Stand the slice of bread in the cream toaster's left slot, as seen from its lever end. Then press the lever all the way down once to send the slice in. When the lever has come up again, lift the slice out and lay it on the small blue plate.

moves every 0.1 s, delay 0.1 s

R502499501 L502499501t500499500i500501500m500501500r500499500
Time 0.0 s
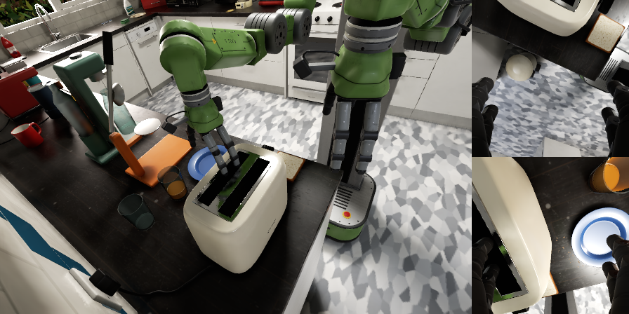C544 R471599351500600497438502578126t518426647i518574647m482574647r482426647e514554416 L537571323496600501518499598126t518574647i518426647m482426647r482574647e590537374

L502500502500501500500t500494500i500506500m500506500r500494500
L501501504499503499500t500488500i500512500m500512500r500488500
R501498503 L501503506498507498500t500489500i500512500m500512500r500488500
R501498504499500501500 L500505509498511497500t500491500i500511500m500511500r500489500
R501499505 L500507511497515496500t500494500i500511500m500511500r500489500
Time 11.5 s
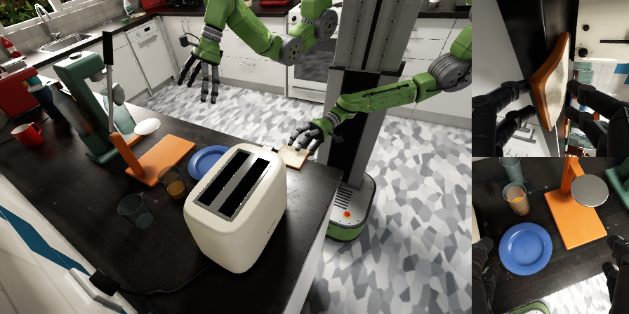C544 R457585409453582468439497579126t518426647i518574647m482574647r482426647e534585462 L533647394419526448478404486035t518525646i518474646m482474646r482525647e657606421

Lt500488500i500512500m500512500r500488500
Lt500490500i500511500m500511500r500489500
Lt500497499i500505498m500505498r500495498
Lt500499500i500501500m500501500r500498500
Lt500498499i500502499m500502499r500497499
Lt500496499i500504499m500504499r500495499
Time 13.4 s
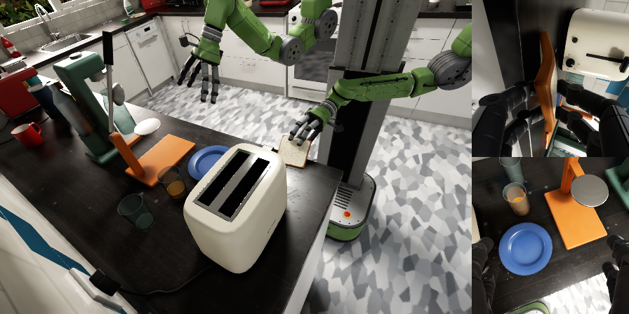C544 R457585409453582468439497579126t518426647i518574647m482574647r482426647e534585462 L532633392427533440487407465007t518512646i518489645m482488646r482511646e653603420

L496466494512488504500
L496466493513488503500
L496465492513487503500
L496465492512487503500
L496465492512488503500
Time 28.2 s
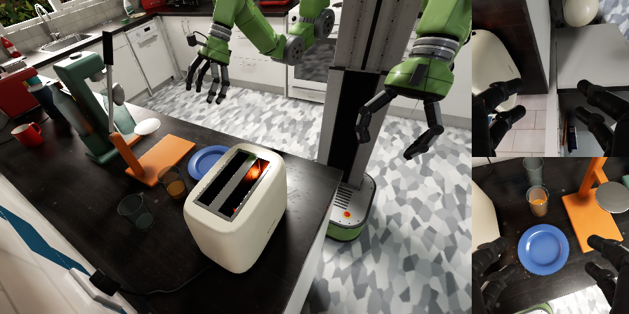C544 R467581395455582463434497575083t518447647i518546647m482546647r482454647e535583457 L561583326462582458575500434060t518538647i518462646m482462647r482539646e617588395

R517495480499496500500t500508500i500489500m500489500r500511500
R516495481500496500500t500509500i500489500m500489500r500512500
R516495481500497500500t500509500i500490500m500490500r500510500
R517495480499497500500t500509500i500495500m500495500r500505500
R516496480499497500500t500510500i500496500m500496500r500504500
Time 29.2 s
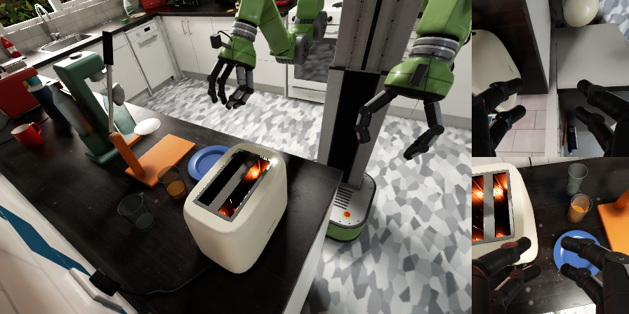C544 R484578373460581457426498567036t518471646i518523645m482523645r482476645e538580448 L561583326462582458575500434060t518538647i518462646m482462647r482539646e617588395

R516498481499497500500
R516498481499497500500
R517499481499496500500
R517499480499496500500
R516499480499497500500
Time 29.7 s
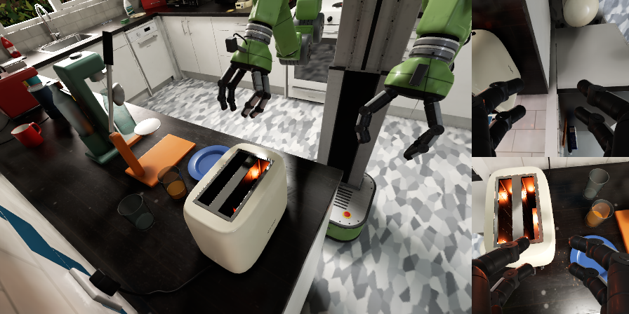C544 R494577360463580454421499562045t518469646i518530646m482530646r482470647e540579442 L561583326462582458575500434060t518538647i518462646m482462647r482539646e617588395

R516500481499497500500
R516500481499497500500
R516500481499497500500
R516501481499497500500
R515501483499497500500
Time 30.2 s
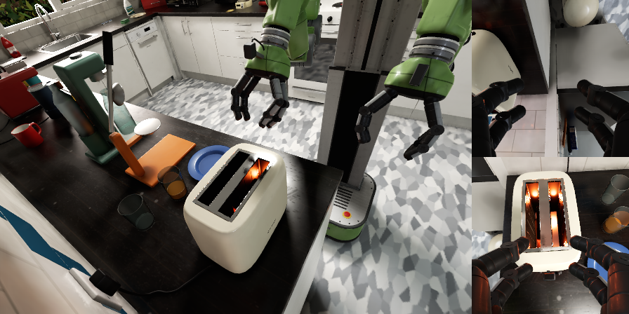C544 R502578350465580452418499558045t518469646i518530646m482530646r482470647e542578436 L561583326462582458575500434060t518538647i518462646m482462647r482539646e617588395

R512500486499497500500
R509500490
R506500494499499500500
hold
R501499501
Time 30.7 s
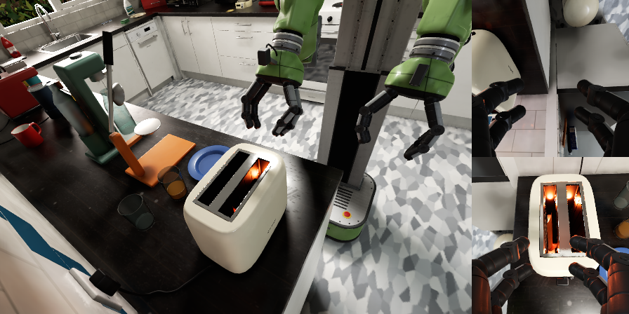C544 R506578345466580450417500555045t518469646i518530646m482530646r482470647e543578433 L561583326462582458575500434060t518538647i518462646m482462647r482539646e617588395

hold
hold
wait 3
R499499502
hold
hold
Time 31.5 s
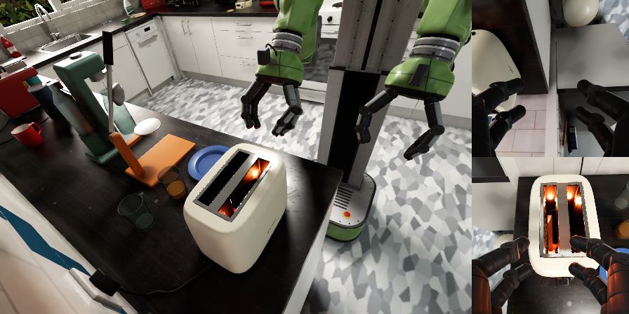C544 R506578345467580450417500555045t518469646i518530646m482530646r482470647e543578433 L561583326462582458575500434060t518538647i518462646m482462647r482539646e617588395

hold
R501500501
hold
hold
hold
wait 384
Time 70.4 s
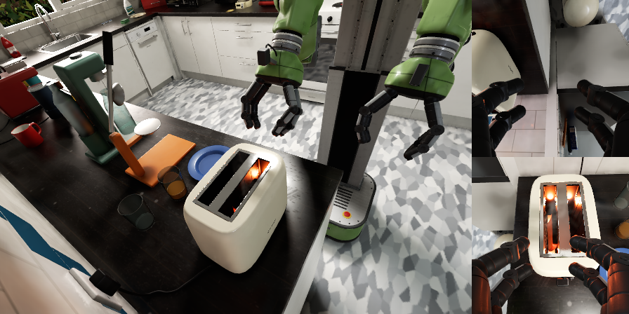C544 R506578345467580450417500555045t518469646i518530646m482530646r482470647e543578433 L561583326462582458575500434060t518538647i518462646m482462647r482539646e617588395

hold
hold
hold
hold
hold
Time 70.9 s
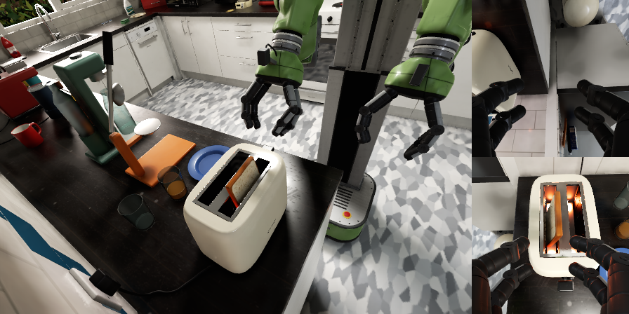C544 R506578345467580450417500555045t518469646i518530646m482530646r482470647e543578433 L561583326462582458575500434060t518538647i518462646m482462647r482539646e617588395

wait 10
R497501497501499499500
R492502491503499498500
R485505483505500497500
R481509477507501495500
R479512475507500495500
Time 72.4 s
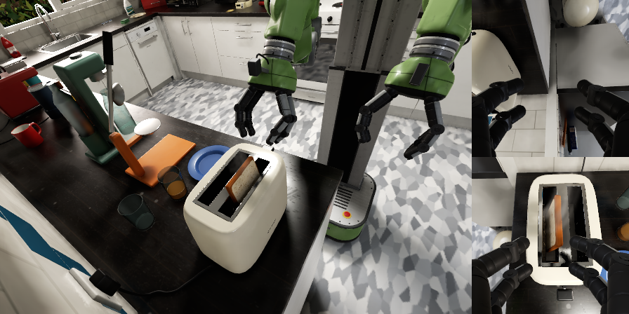C544 R500581337471585456417500555045t518469646i518530646m482530646r482470647e539572425 L561583326462582457575500434060t518538647i518462646m482462647r482539646e617588395

R480513476506500495500
R484517481505500496500
R489519486503500498500
R493519492502500499500
R496516496
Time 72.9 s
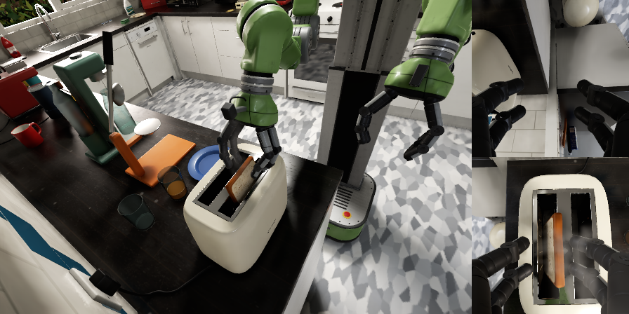C544 R493591327477591465416500555045t518469646i518530646m482530646r482470647e532566416 L561583326462582458575500434060t518538647i518462646m482462647r482539646e617588395

R498511498
R499507499
hold
hold
R501500502
hold
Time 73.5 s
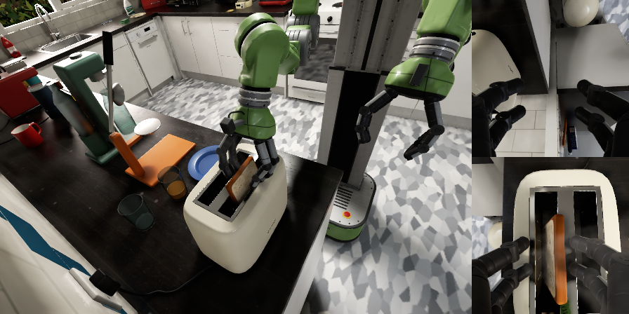C544 R492595326476590464416500555045t518469646i518530646m482530646r482470647e532567416 L561583326462582458575500434060t518538647i518462646m482462647r482539646e617588395

Rt500503500i500498500m500498500r500503500
Rt500508500i500492500m500492500r500509500
Rt500512500i500489500m500489500r500512500
Rt500512500i500489500m500489500r500513500
Rt500512500i500489500m500489500r500512500
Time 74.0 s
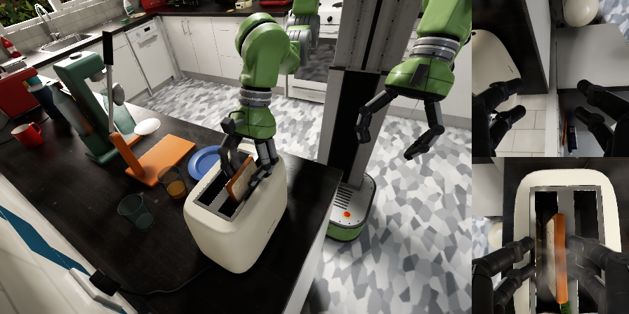C544 R492595326477590464416500555025t518480647i518521646m482521646r482480647e532567416 L561583326462582458575500434060t518538647i518462646m482462647r482539646e617588395

Rt500502499i500497499m500497499r500504498
Rt500503499i500495499m500495499r500505498
Rt500502499i500496499m500495499r500504498
Rr500504500
Rt500500501i500501501m500501501r500499501
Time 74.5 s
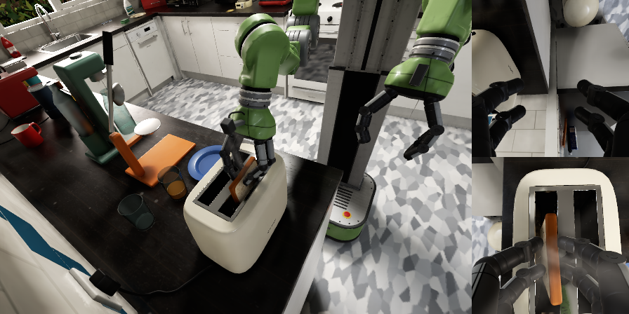C544 R492595326476591465416500555011t518486646i518514645m482514645r482487645e532567416 L561583326462582458575500434060t518538647i518462646m482462647r482539646e617588395

Ri500501501m500501501
Rt500501500i500497500m500498500r500502500
Rt500502499i500496499m500496499r500503499
hold
Rt500502499r500503499
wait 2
R500496501
R500492501
